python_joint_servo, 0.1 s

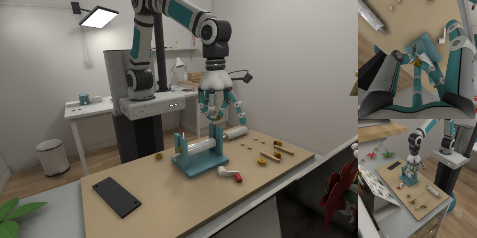R joints -9 16 103 0 60 98, 571 77 176, 2 0 -100, 1 -100 0, 14, tips 0 -18 146, 89 -29 145, 8 11 146, -8 11 146, -89 -29 145. Torso joints 656. Base. Camera 1000 -302 373, -82 46 -34, 50 86 -6
arm.servo_j([-0.149, 0.287, 1.792, -0.006, 1.039, 1.711])
arm.gripper.move(0.014)
arm.move_thumb(0.000, -0.018, 0.146)
arm.move_index(0.089, -0.029, 0.145)
arm.move_middle(0.008, 0.011, 0.146)
arm.move_ring(-0.008, 0.011, 0.146)
arm.move_little(-0.089, -0.029, 0.145)
torso.move(0.656)
base.move(0.000, 0.000, 0.000)

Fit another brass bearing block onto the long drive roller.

arm.servo_j([-0.153, 0.301, 1.781, -0.001, 1.058, 1.715])
arm.gripper.move(0.000)
arm.move_thumb(0.000, -0.001, 0.137)
arm.move_middle(0.007, -0.002, 0.139)
arm.move_ring(-0.007, -0.003, 0.139)
